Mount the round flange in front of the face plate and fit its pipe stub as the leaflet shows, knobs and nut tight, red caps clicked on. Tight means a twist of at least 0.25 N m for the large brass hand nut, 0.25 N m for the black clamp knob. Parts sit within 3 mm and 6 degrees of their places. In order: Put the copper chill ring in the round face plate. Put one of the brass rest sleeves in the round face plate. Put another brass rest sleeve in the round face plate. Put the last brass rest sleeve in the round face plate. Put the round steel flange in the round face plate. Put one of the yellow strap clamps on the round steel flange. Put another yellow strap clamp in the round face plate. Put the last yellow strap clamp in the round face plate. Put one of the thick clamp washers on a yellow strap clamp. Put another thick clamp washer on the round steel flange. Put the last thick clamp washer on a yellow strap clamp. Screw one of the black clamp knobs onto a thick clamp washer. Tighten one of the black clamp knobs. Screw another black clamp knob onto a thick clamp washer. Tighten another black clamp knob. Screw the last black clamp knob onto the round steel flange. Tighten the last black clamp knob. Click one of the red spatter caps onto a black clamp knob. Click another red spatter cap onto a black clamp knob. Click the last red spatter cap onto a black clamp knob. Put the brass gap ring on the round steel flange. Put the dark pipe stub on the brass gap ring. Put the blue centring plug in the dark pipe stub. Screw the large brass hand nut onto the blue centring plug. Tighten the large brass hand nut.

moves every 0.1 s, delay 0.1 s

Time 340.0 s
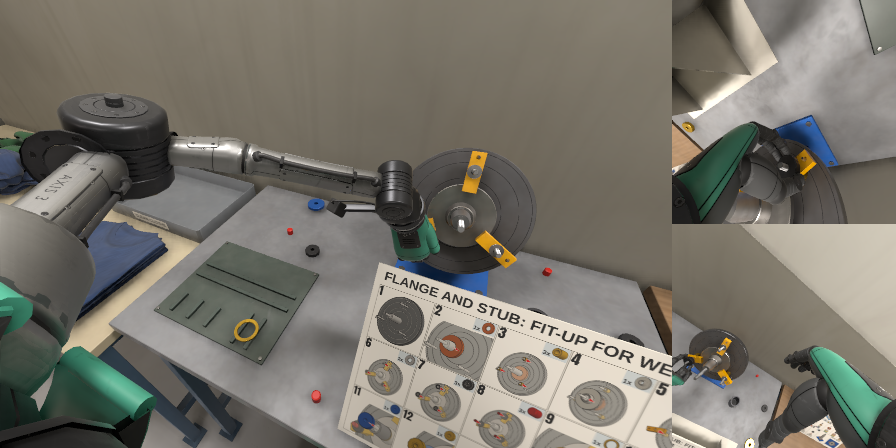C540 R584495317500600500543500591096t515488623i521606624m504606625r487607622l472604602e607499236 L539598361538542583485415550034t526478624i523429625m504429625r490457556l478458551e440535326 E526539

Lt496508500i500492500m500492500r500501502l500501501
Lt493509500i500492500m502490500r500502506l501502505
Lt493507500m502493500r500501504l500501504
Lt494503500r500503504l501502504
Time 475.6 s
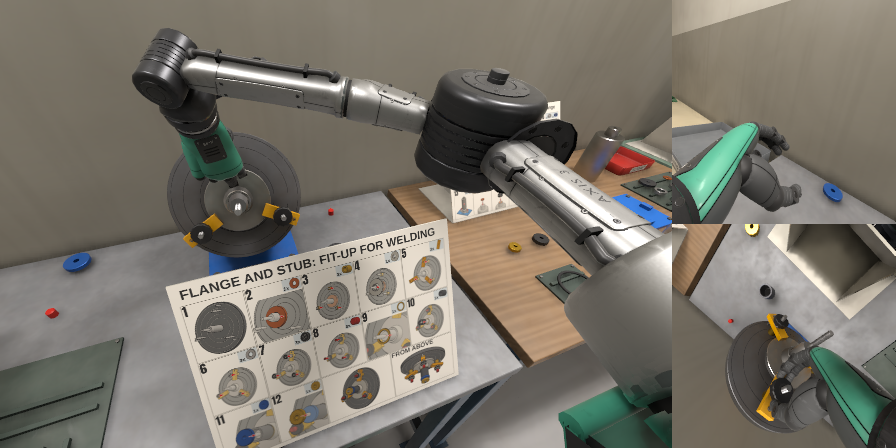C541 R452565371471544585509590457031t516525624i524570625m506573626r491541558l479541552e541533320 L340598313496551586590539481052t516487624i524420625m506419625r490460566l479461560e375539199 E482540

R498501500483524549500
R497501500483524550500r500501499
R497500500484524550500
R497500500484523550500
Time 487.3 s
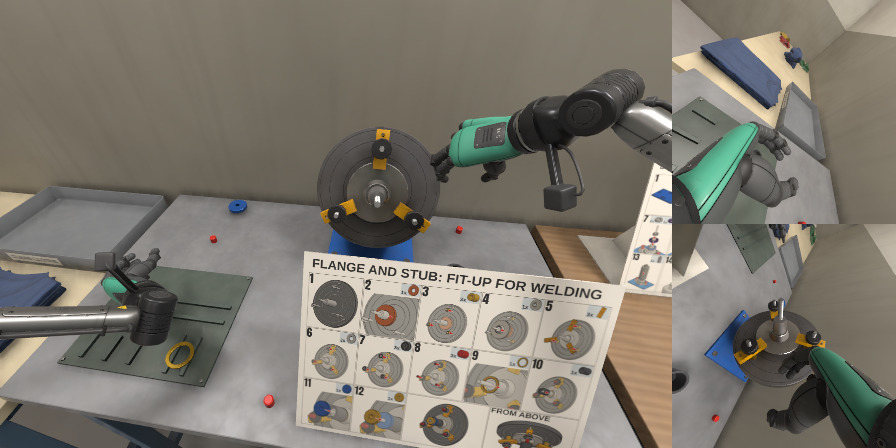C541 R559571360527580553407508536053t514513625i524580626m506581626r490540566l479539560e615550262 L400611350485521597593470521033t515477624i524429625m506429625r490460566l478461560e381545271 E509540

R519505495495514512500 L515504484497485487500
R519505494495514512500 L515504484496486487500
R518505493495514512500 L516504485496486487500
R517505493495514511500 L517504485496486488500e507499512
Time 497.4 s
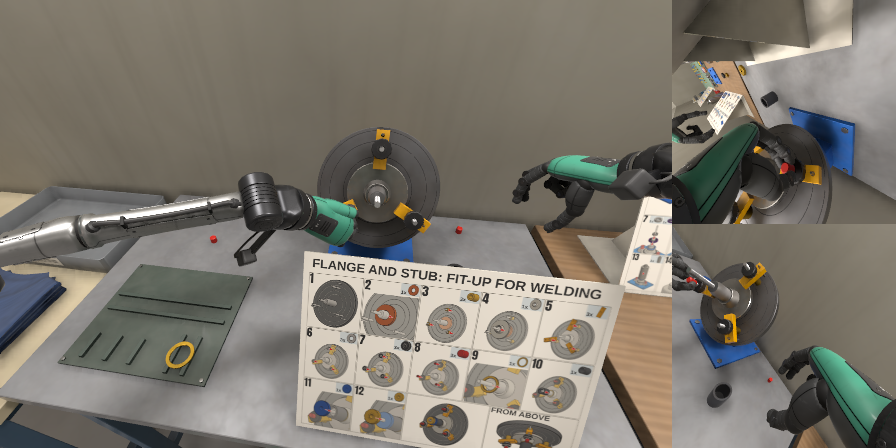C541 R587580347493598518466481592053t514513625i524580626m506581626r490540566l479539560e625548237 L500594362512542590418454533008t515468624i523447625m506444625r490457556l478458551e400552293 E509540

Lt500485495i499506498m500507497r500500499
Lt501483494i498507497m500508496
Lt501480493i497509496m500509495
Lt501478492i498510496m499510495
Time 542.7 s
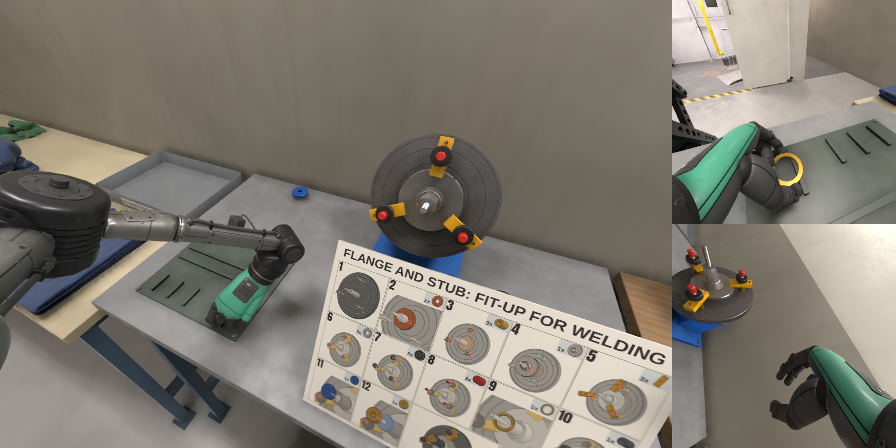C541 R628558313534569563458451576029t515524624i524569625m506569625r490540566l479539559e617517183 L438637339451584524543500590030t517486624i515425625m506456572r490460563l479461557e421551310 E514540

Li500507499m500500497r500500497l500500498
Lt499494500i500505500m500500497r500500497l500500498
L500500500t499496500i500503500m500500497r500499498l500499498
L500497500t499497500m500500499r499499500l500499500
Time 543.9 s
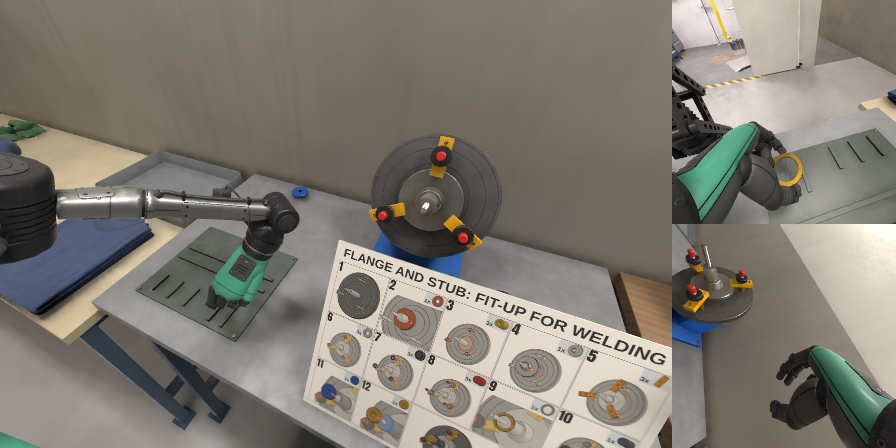C541 R628558313534569563458451576029t515524624i524569625m506569625r490540566l479539559e617517183 L446616339462588529533484593031t515486624i514424626m506457572r490459563l479461557e411540307 E514540

L530454501508494489500m500500501
L532455501508494489500
L532456501508494489500t500499500r500500501l500500501
L533457501508494489500
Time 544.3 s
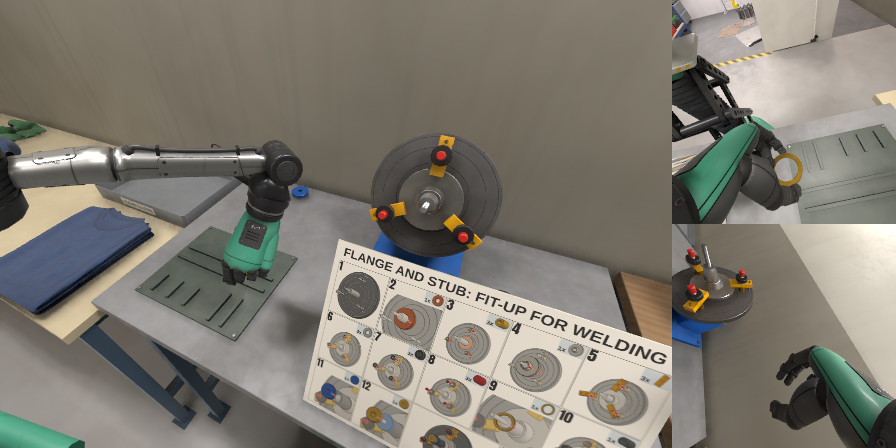C541 R628558313534569563458451576029t515524624i524569625m506569625r490540566l479539559e617517183 L459597339474589538521467592031t515486625i514424626m506457573r490459564l479461558e409533306 E514540

L534458501508494489500
L535459500508494489500e507484503
L537460500508494488500e509483503
L539462500508493488500
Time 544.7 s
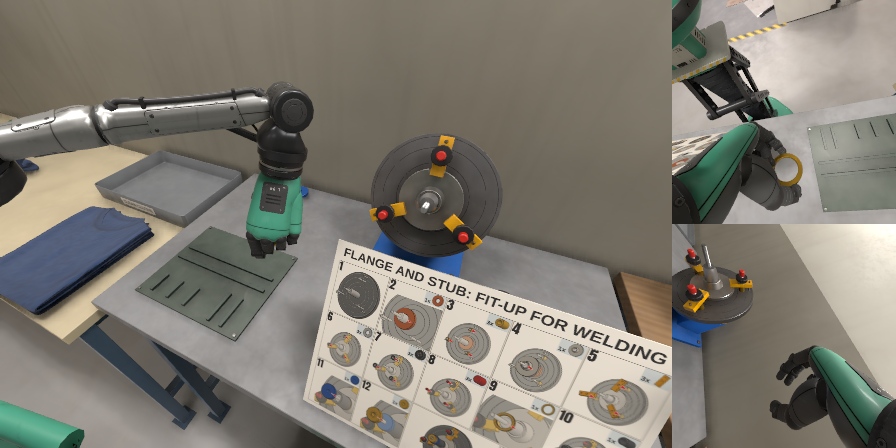C541 R628558313534569563458451576029t515524624i524569625m506569625r490540566l479539559e617517183 L474580340484587546506454589031t515486625i515424626m506457573r490459565l478461559e412527307 E514540

L541465500509492488500
L544469500509491488500
L547474499509490487500
L549484499509489487500e521491507
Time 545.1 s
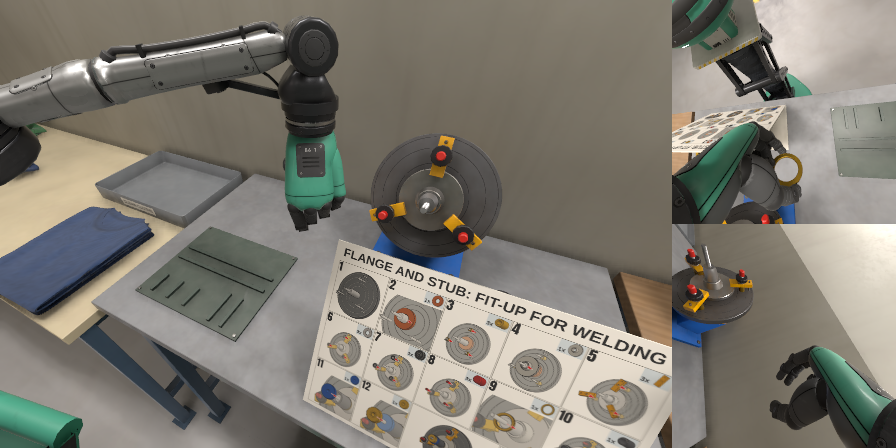C541 R628558313534569563458451576029t515524624i524569625m506569625r490540566l479539559e617517183 L490567340492583554490445583031t515486625i515424626m506457573r490459565l478461559e417523310 E514540

L550493498509488488500e523493507
L551505498508487488500e526498508
L551515498507487489500
L550521499507487489500
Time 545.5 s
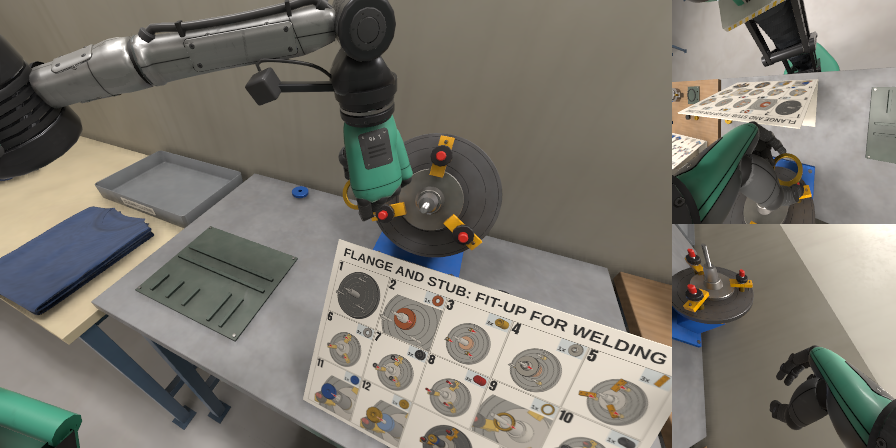C541 R628558313534569563458451576029t515524624i524569625m506569625r490540566l479539559e617517183 L514564340496577564463439570031t515486625i515424626m506457573r490459565l478461559e431521314 E514540

L547524500506488490500
L539521502505490492500
L529516504504493494500
L518511506503496496500
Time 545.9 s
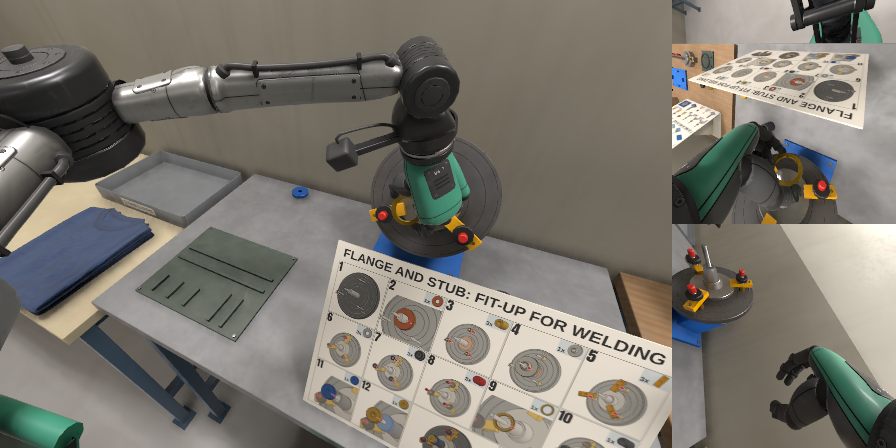C541 R628558313534569563458451576029t515524624i524569625m506569625r490540566l479539559e617517183 L532572340493573568445440558031t515486625i515424626m506457573r490459565l478461559e443525316 E514540

L509508507e507502502
L503505506e503499500
L501502503
hold
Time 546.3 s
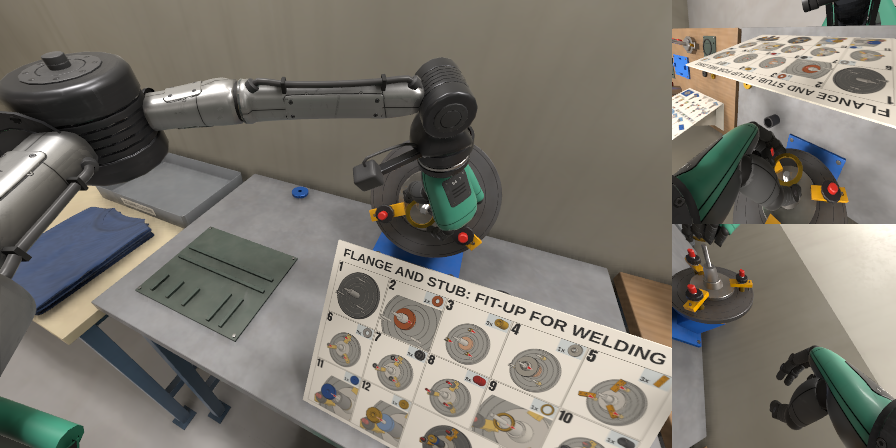C541 R628558313534569563458451576029t515524624i524569625m506569625r490540566l479539559e617517183 L536575343494571570442441556031t515486625i515424626m506457573r490459565l478461559e445525316 E514540

hold
hold
L502502503501501499500
L503503506
L503503506
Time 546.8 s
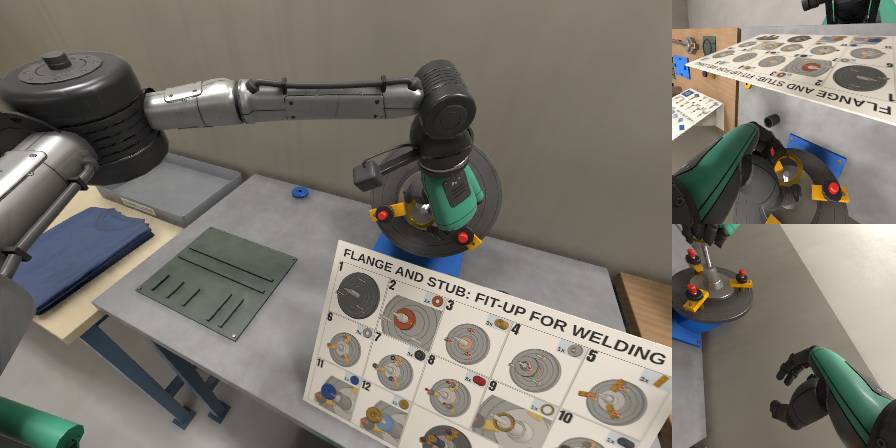C541 R628558313534569563458451576029t515524624i524569625m506569625r490540566l479539559e617517183 L536575344495571570442440556031t515486625i515424626m506457573r490459565l478461559e445525316 E514540

L503503506500501499500
L505505510
L507507515
L509509519
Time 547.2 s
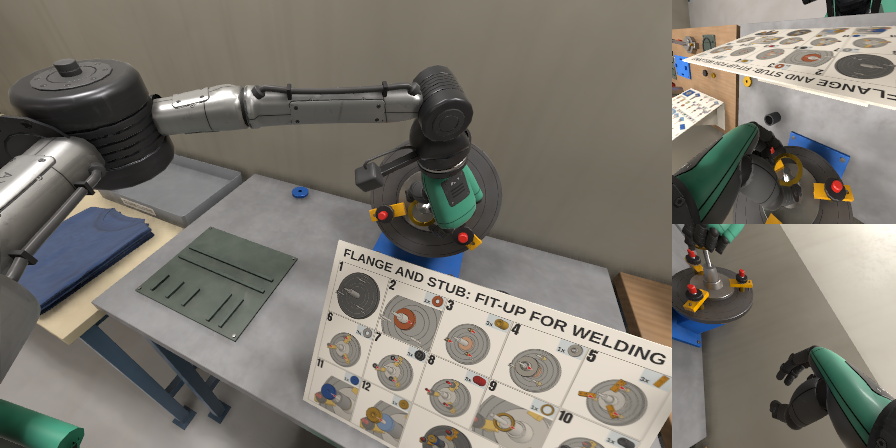C541 R628558313534569563458451576029t515524624i524569625m506569625r490540566l479539559e617517183 L538577347496571570442441556031t515486625i515424626m506457573r490459565l478461559e447527317 E514540

L510510520
L509509518
L507506513501500500500
L504504509
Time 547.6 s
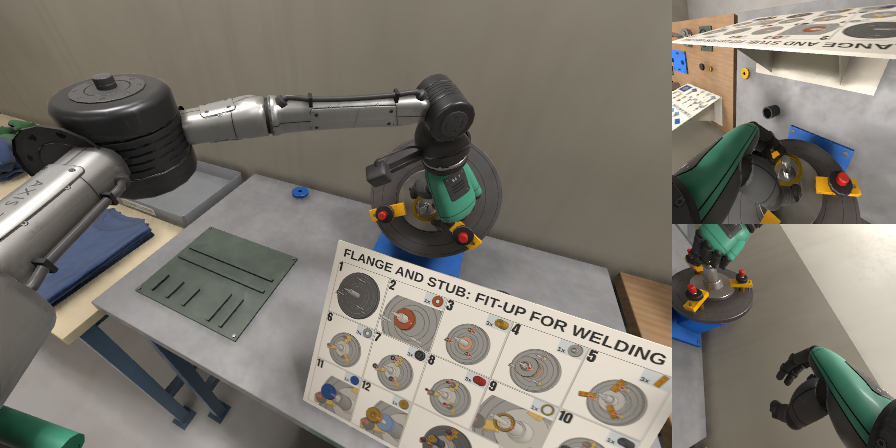C541 R628558313534569563458451576029t515524624i524569625m506569625r490540566l479539559e617517183 L542581355496571570442441556031t515486625i515424626m506457573r490459565l478461559e453530316 E514540

L503503506
L502502504
L501501503
L501501503
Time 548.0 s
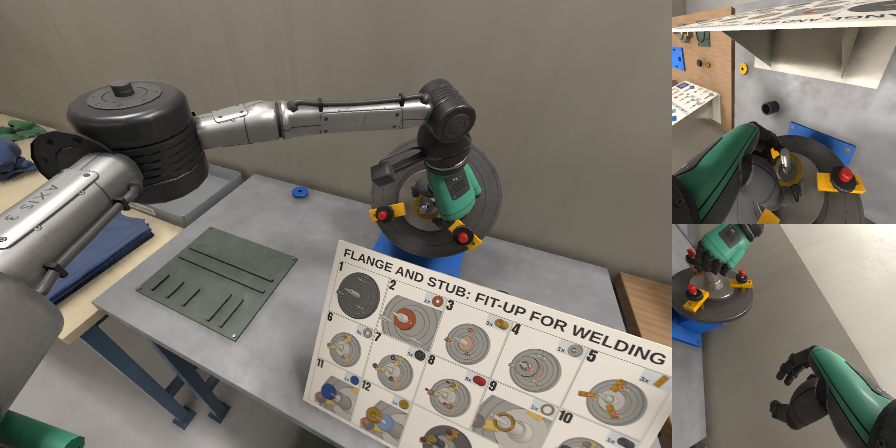C541 R628558313534569563458451576029t515524624i524569625m506569625r490540566l479539559e617517183 L543582358496571571442441556031t515486625i515424626m506457573r490459565l478461559e454531316 E514540

L502501504
L502501503
L501500502
hold
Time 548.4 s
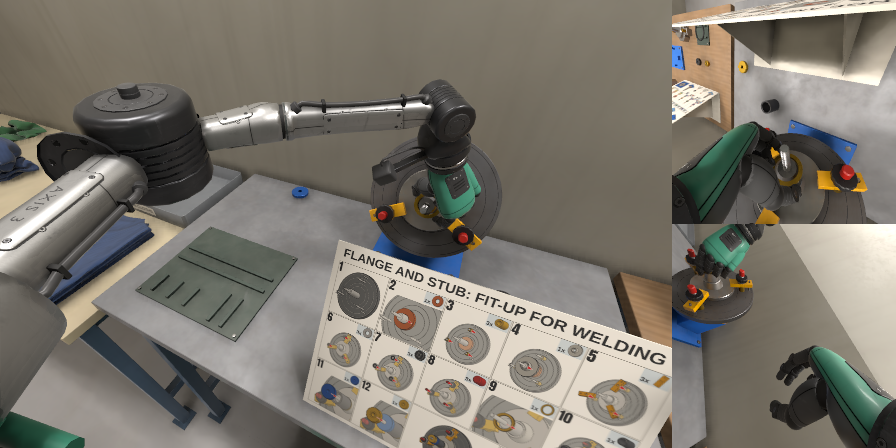C541 R628558313534569563458451576029t515524624i524569625m506569625r490540566l479539559e617517183 L544583359496571571442441556031t515486625i515424626m506457573r490459565l478461559e455531316 E514540

hold
hold
L502502504
L503504508
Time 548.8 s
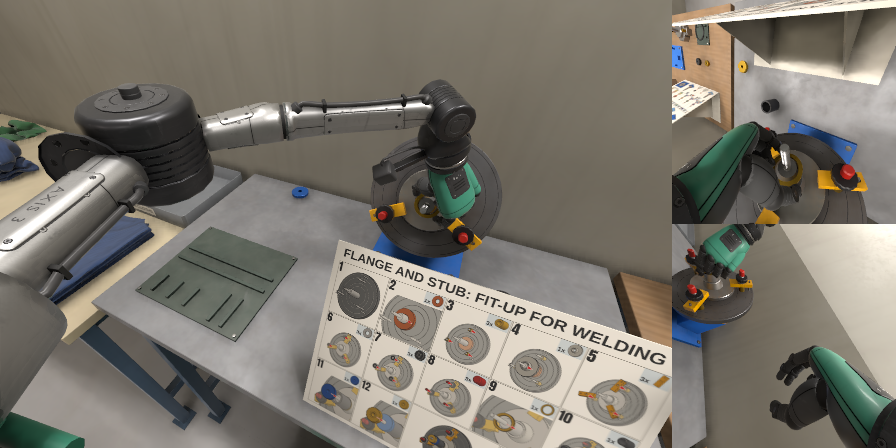C541 R628558313534569563458451576029t515524624i524569625m506569625r490540566l479539559e617517183 L544583359496571571442441556031t515486625i515424626m506457573r490459565l478461559e456532316 E514540

L504505510
L505505510
L505505510
L504505509
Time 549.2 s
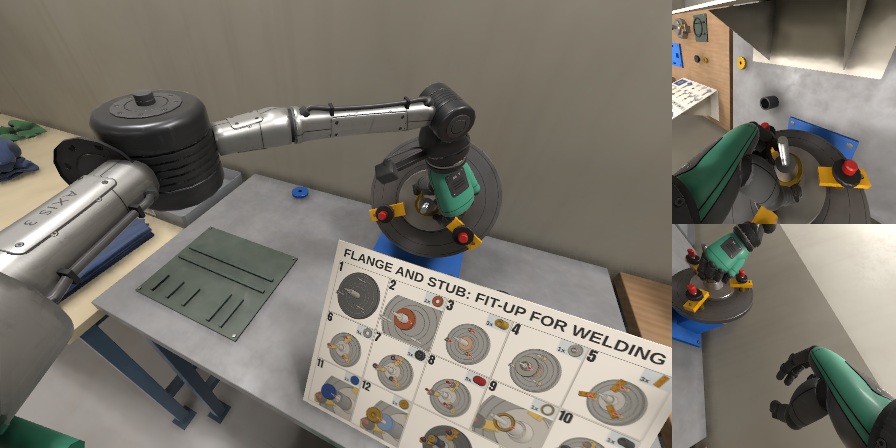C541 R628558313534569563458451576029t515524624i524569625m506569625r490540566l479539559e617517183 L546585364496571571442441556032t516487625i515424626m506457573r490459565l478461559e459533316 E514540

L503504507
L502503506
L501502504
hold
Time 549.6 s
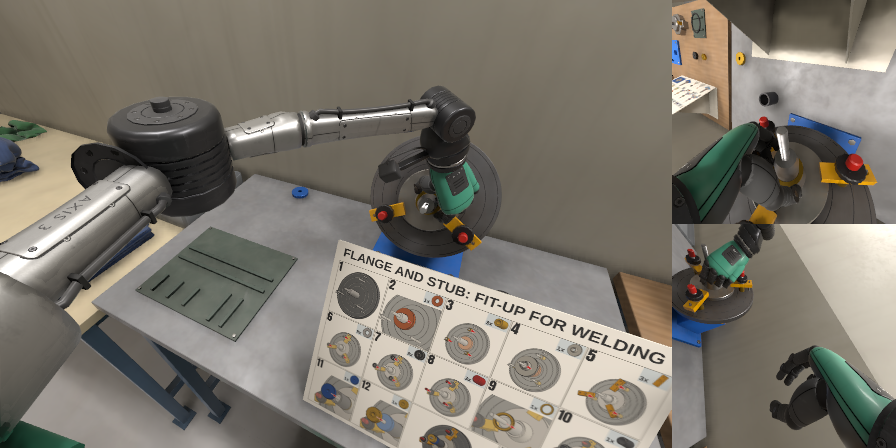C541 R628558313534569563458451576029t515524624i524569625m506569625r490540566l479539559e617517183 L547587366496571571442441556032t516487625i515424626m506457572r490459565l478461559e462534316 E514540

hold
hold
E491500
E468500
E437500
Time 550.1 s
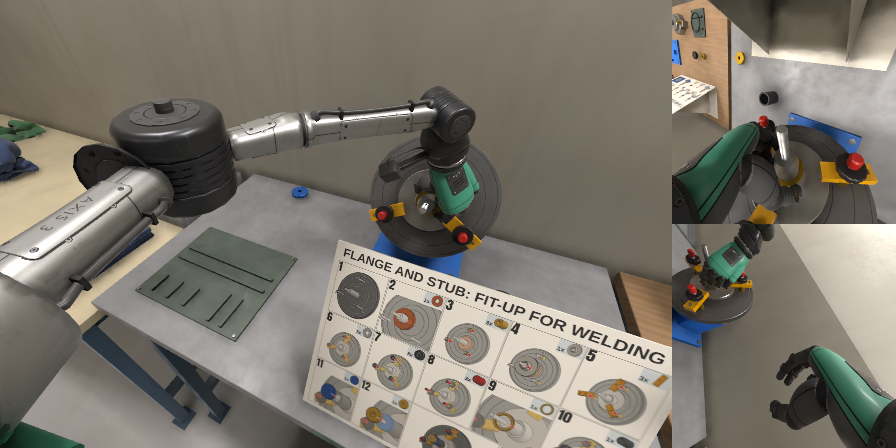C541 R626558315533569564457451576029t515524624i524569625m506569625r490540566l479539559e618517185 L545587367494571571441441555032t516487625i515424626m506457572r490459565l478461559e460534315 E513540

E413501
E407501
E425501
hold
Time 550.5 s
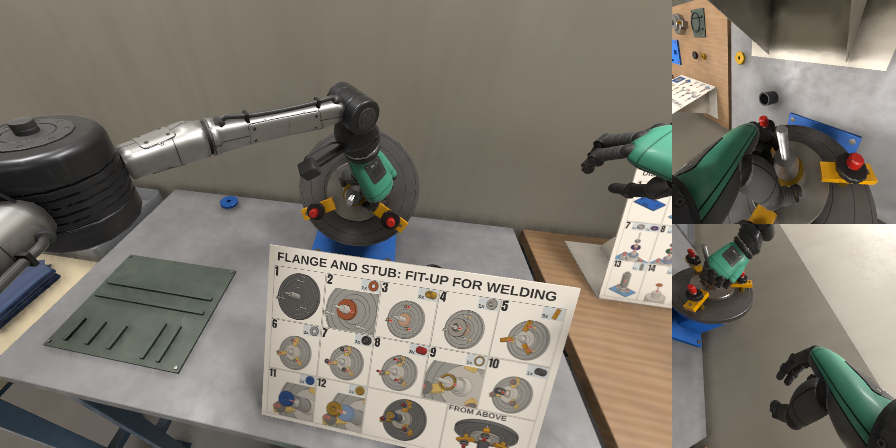C541 R590558352510569571434451557029t515524624i524569625m506569625r490540566l479539559e626517226 L497587374471571565426441532032t516487625i515424626m506457572r490459565l478461559e434534297 E494540

hold
hold
hold
hold
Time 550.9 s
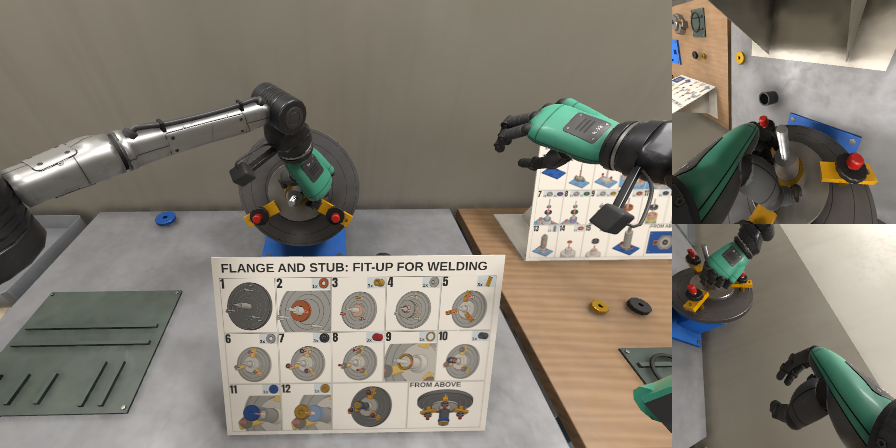C541 R576558361502569572428451550029t515524624i524569625m506569625r490540566l479539559e625517240 L481587373464571561423441524032t516487625i515424626m506457572r490459565l478461559e427534289 E488540

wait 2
Rt500495500i500506500m500506500 L499501501t500499500i500501500
Rt500489500i500512500m500511500 Lt500499500i500501500
Rt500484500i500516500m500516500 Lt500501500i500499500
Rt500486500i500513500m500514500 Lt500502500i500498500
Rm500508500 Lt500503500i500497500
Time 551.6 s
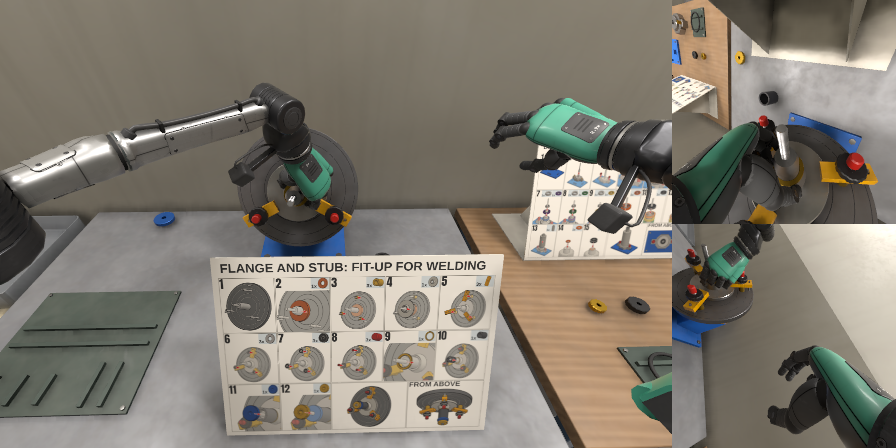C541 R576558361502569572428451550057t515511624i524583625m506583625r490540566l479539559e625517240 L481587373465571561423441524033t516488625i515423626m506457572r490459565l478461559e427534289 E488540

Lt500503500i500497500
L499500500t500507500i500490500
Lm500500502r500500501
Lt500503500l500500501
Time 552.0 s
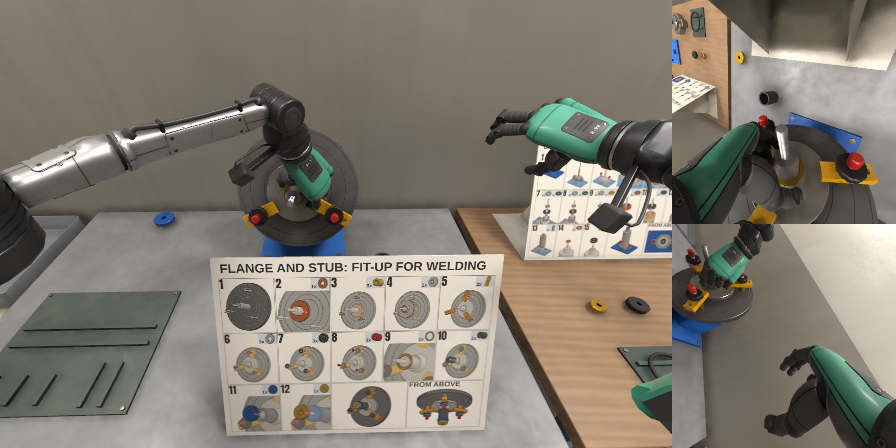C541 R576558361502569572428451550067t515505624i524588625m506588625r490540566l479539559e625517240 L481587373464571561423440524042t515493625i515416626m506457572r490459565l478461559e427534289 E488540

Lm500500503
L499497493t499499500e493495498
L499491480l501500500e482490494
R497503503498500499500 L500485466t500499500e473487490
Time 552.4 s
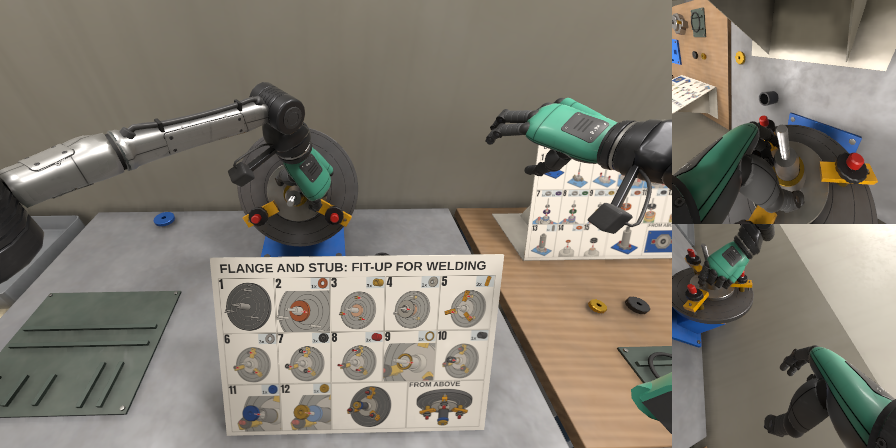C541 R576558361502569572428451550067t515505624i524588625m506588625r490540566l479539559e625517240 L481586371464570561423440524045t515494625i515412626m506456575r490459566l478461560e424532288 E488540

R490510508494500496500 L500479456e472485489
R483521515490499493500 L500478454500499498500m500500499
R478532522487500491500 L498481459500497495500
R476541525486500491500 L493488469500494493500
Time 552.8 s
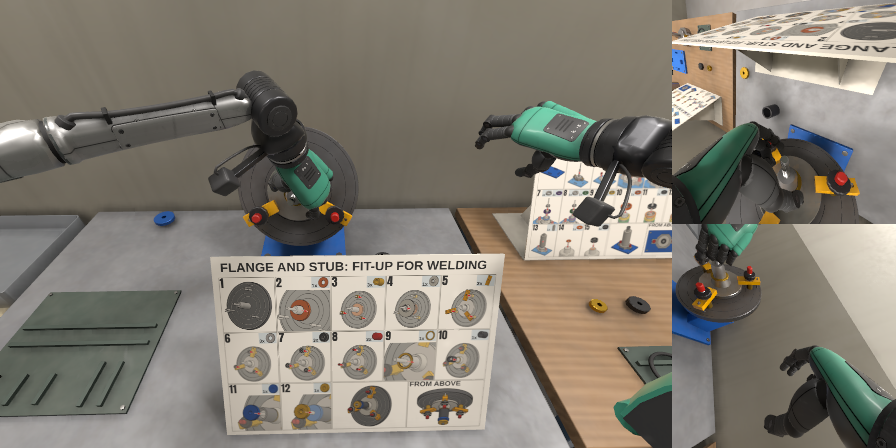C541 R572565366507576565425462554067t515505624i524588625m506588625r490540566l479539559e624517253 L481578354465571562422442523045t515494625i515412626m506457575r490459566l479461560e412527283 E488540

R475541523486499492500 L485496481500491490500
R475540517486498493500 L476502489500489487500
R471541509485495495500 L467507494500489486500
R465540503484493497500 L459510496500489485500e463514468
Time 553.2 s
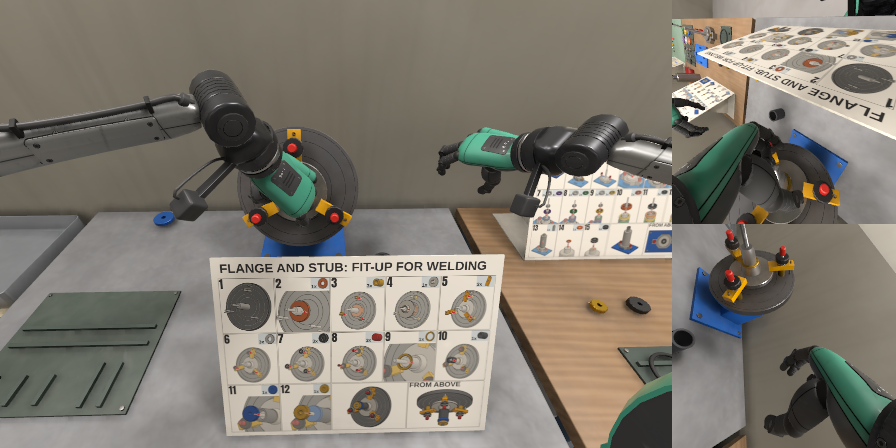C541 R562583373515587547420482558068t515505624i524588625m506588625r490540566l479539559e620547269 L473577346469575558412455511045t515494625i515412626m506457575r490459566l479461560e398531273 E488540

R462540498484491499500 L454514499500488485500e465513465
R462539494484490501500 L451516500500488485500
R464536491485489503500 L452516501501488486500
R465536489485489504500 L453516501502488486500
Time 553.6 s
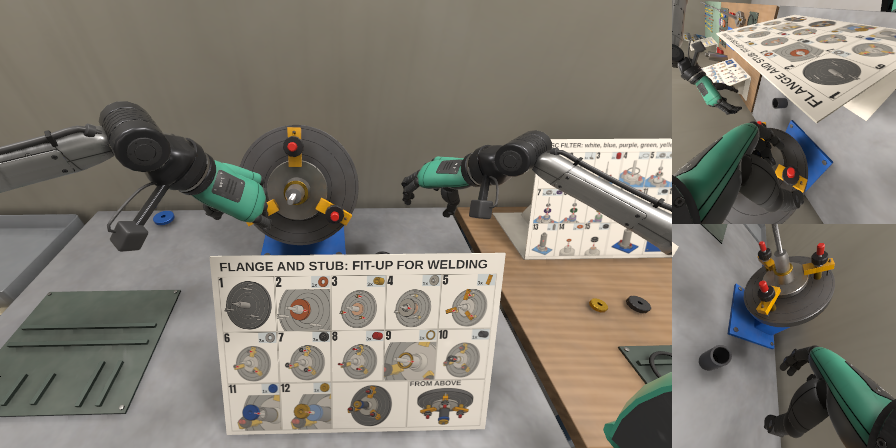C541 R547599371510596527413495549068t515505624i524588625m506588625r490540566l479539559e610563280 L454583346476581554403475496045t515494625i515412626m506457575r490459566l479461560e385536258 E488540

R468536489485489504500 L454516500502488486500
R471534490486490504500 L455516499503488487500
R477529492488492503500 L456515499504488487500
R484523495491494501500 L458515499505487488500e489504467
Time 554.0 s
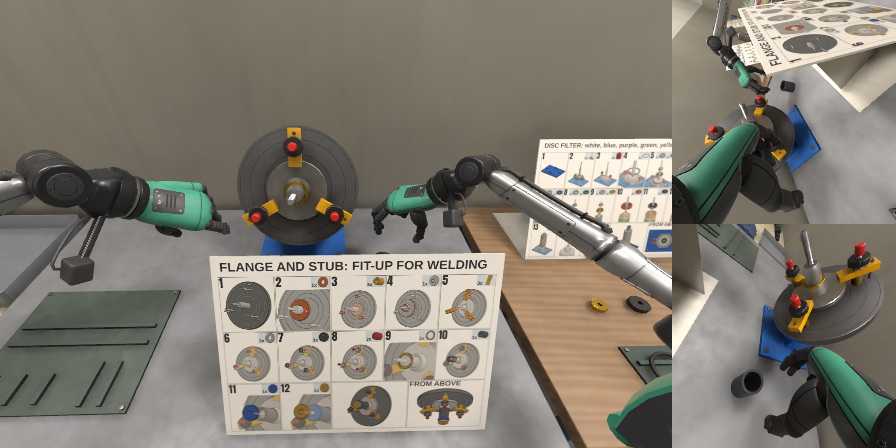C541 R533614365501600507407499536068t515505624i524588625m506588625r490540566l479539559e600571287 L435590345483583553403495478045t515494625i515412626m506457575r490459566l479461560e377541243 E488540

R492518497494497500500 L459515499506487488500e492503471
R497512499497499500500 L461514498506487488500e494503474
R500507499 L463514497505488489500
L466511497505490490500
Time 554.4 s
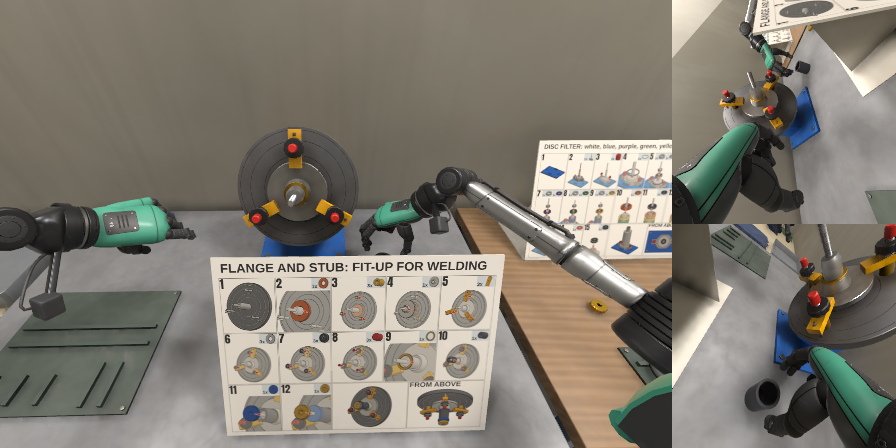C541 R530621364501600499405501531068t515505624i524588625m506588625r490540566l479539559e596573288 L418596345488581557409514461045t515494625i515412626m506457575r490459566l479461560e374543231 E488540

R500500500500500500500 L472509496504492493500
R500500500 L479506496502495495500
L489502498
L497500499500499499500
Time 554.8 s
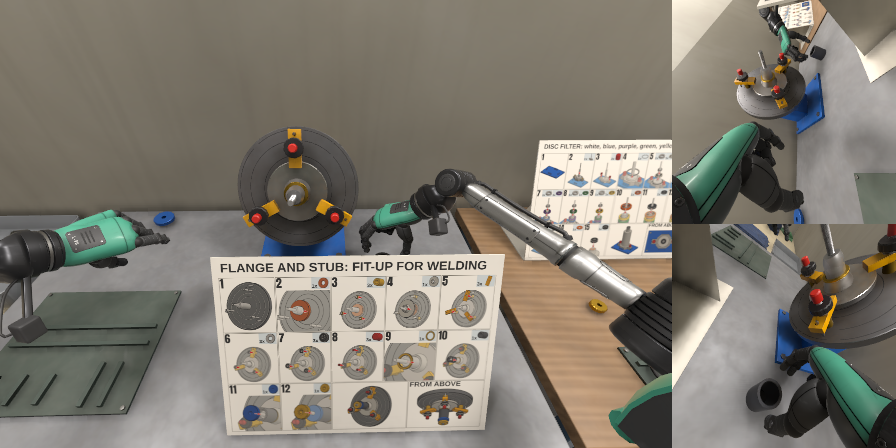C541 R530622364501600499405501531068t515505624i524588625m506588625r490540566l479539559e596573288 L408599344490580560415525453045t515494625i515412626m506457575r490459566l479461560e374544226 E488540

hold
L501500500
hold
hold
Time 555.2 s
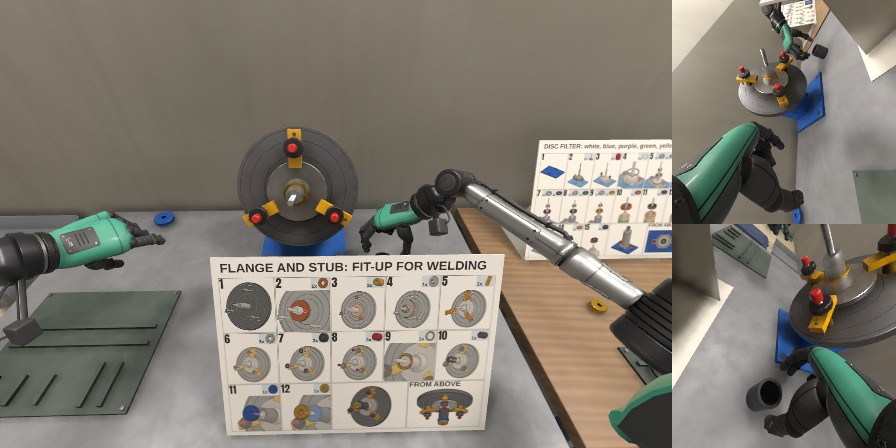C541 R530622364501600499405501531068t515505624i524588625m506588625r490540566l479539559e596573288 L407599344490580559416525452045t515494625i515412626m506457575r490459566l479461560e374544226 E488540

R501500500 L501500500
hold
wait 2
R500505496500499500500t500503500i500497500m500497500
R499511494t500508500i499496500
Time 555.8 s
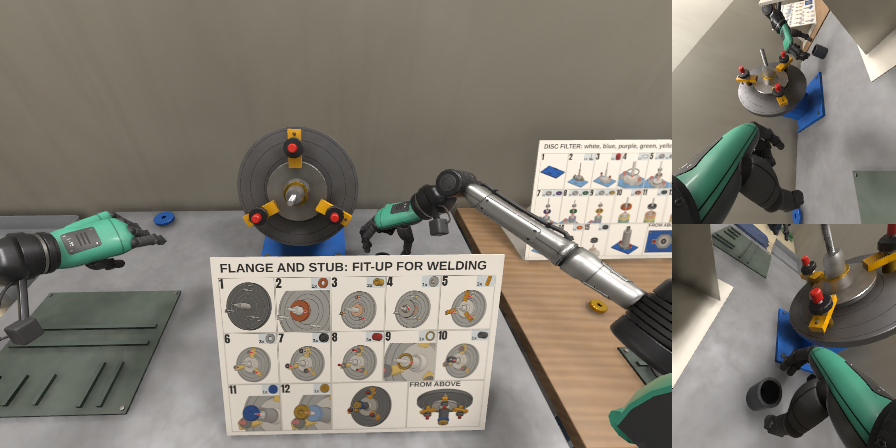C541 R530622364501600499405501531067t515505624i524588625m506588625r490540566l479539559e596573288 L408599344490580559416525452045t515494625i515412626m506457575r490459566l479461560e374544226 E488540

R499517495t500503500i500498500m500498500
R500520498m500499500
R500519500
R500516500
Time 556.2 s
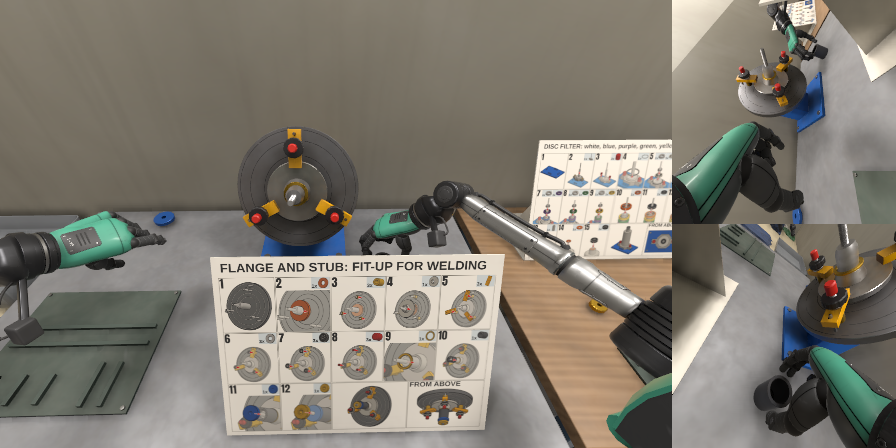C541 R530629362501600499405501531060t515510624i524585625m506585625r490540566l479539559e595576287 L408599344490580559416525452045t515494625i515412626m506457575r490459566l479461560e374544226 E488540

R500510500
R500505500
hold
hold
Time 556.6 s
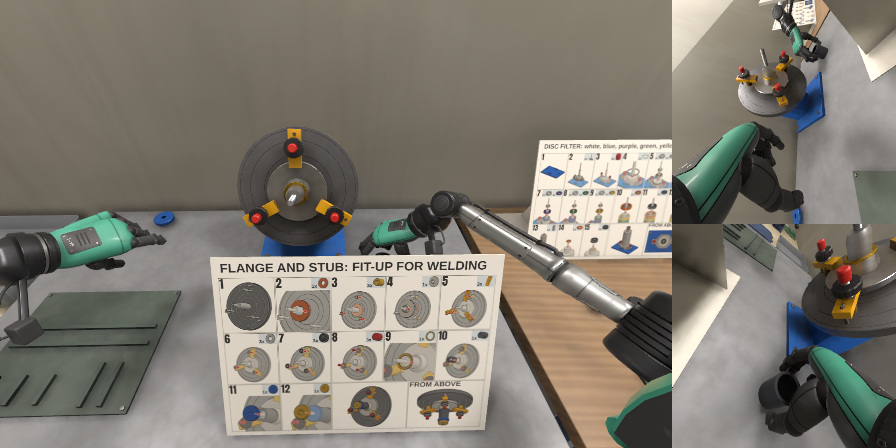C541 R530633362501600499405501531061t515509624i524585625m506585625r490540566l479539559e594577287 L408599344490580559416525452045t515494625i515412626m506457575r490459566l479461560e374544226 E488540

hold
Rt500505500i500494500m500495500
hold
Rt500505500i500494500m500495500
Rt500504500i500495500m500495500
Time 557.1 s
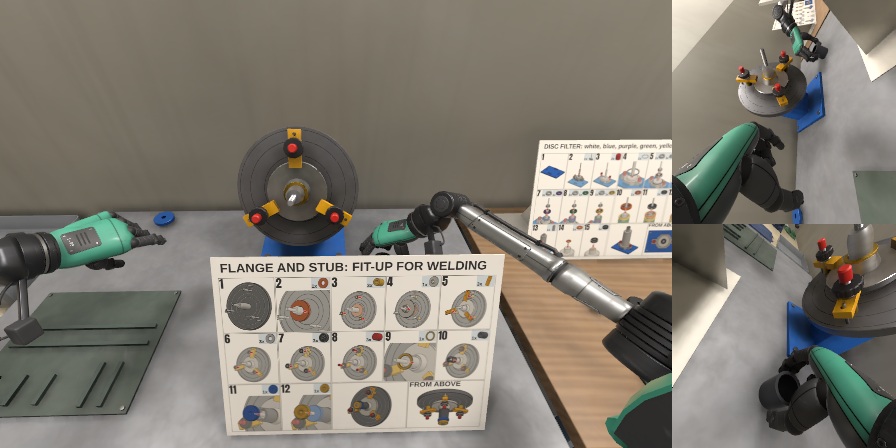C541 R530633362501600499405501531051t515514624i524579625m506580626r490540566l479539559e594577286 L408599344490580559416525452045t515494625i515412626m506457575r490459566l479461560e374544226 E488540

Rt500504500i500495500m500495500
Rt500504500i500499500m500498500
Rt500504500i500501500m500501500
Rt500505500i499497500m500496499
Rt501519496i499490498m500489497r500500498l500501498
Rt503531491i498483497m500483495r500500497l501500497
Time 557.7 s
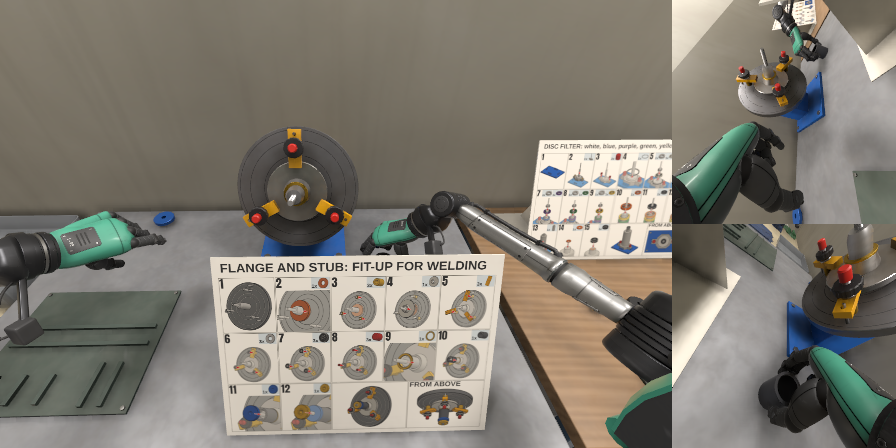C541 R530633362501600499405501531042t515519624i524575625m506576625r490540565l479539559e594577287 L408599344490580559416525452045t515494625i515412626m506457575r490459566l479461560e374544226 E488540

Rt503535488i498482496m499482494l501500497
Rt503536488i498481496m499480494r500500497l501501497
Rr500500497l501500497
Rr500500497l500500498
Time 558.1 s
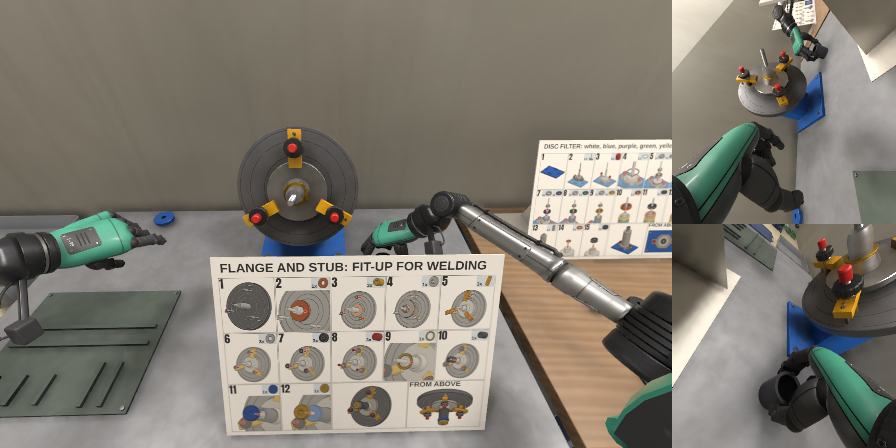C541 R530633362501600499405501531040t515520624i524574625m505575625r491540561l479540555e594577286 L408599344490580559416525452045t515494625i515412626m506457575r490459566l479461560e374544226 E488540

Rr500500497l500500498
R500494500
R500484499501499500500
R500469499502499499500r499501498l500501499
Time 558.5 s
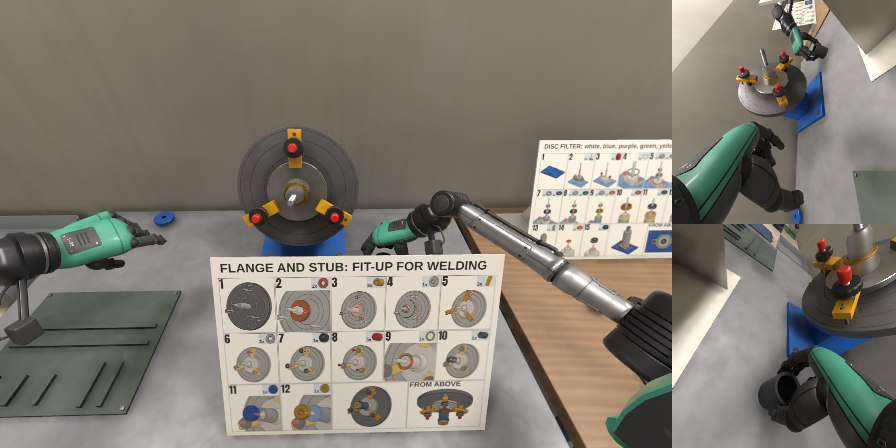C541 R530631362501600499405501530040t515520624i524574625m505575625r491540558l479540553e595576286 L408600344490580559416525452045t515494625i515412626m506457575r490459566l479461560e374544226 E488540

R499456498504499497500
R498447496506499495500
R498444495507500492500r500502499l500501499
R498444493508501489500
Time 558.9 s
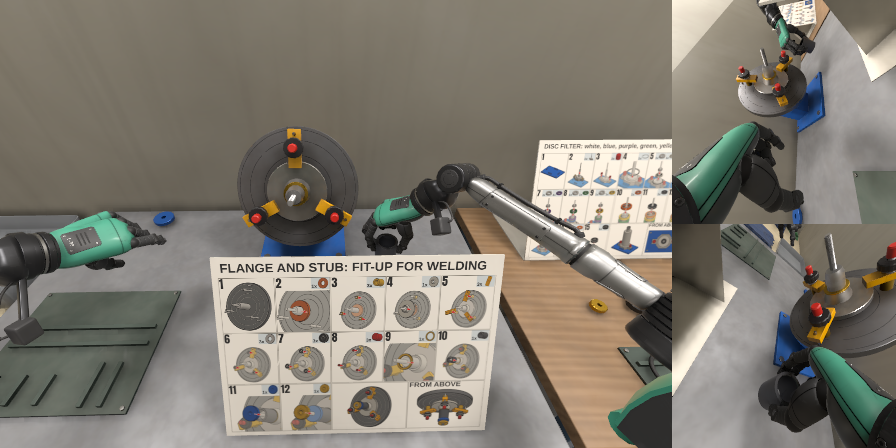C541 R530611361508599507405506529040t515520624i524574625m505575626r490541557l478541552e600569288 L408599344490580559416525452045t515494625i515412626m506457575r490459566l479461560e374544226 E488540

R497445491509503488500e506478509
R496449489510504486500
R496453489510505485500
R495457489510505485500
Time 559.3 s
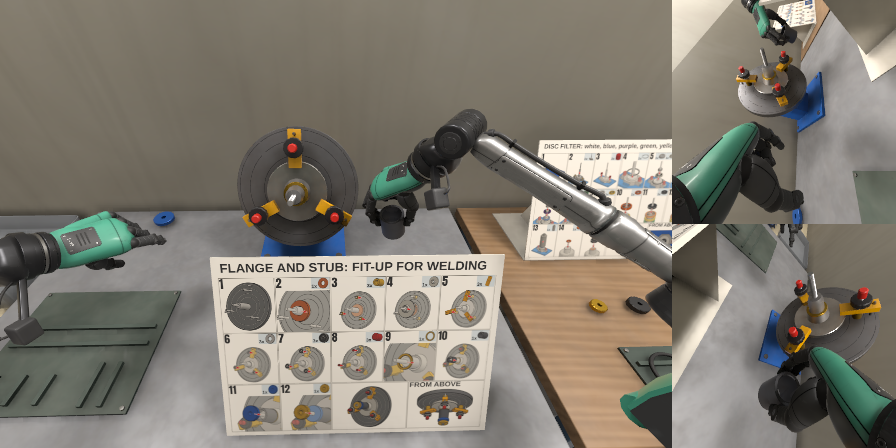C541 R530592358526595519408518535040t515520624i524574625m505575626r490542556l478541551e601563290 L408599344490580559416525452045t515494625i515412626m506457575r490459566l479461560e374544226 E488540

R495461489510505485500
R493464489510503485500
R490466487511500485500
R486469486511497486500
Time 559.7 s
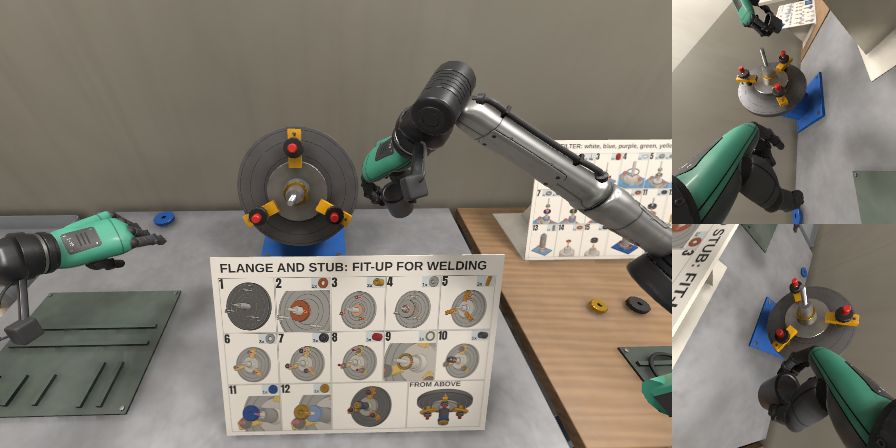C541 R528574354548581533416532544040t516520624i524574625m505575626r490542556l478541551e595557298 L408600344490580559416525452045t515494625i515412626m506457575r490459566l479461560e374544226 E488540

R482474485511494487500
R478481485510490488500
R476487486509486490500
R476492487507484491500
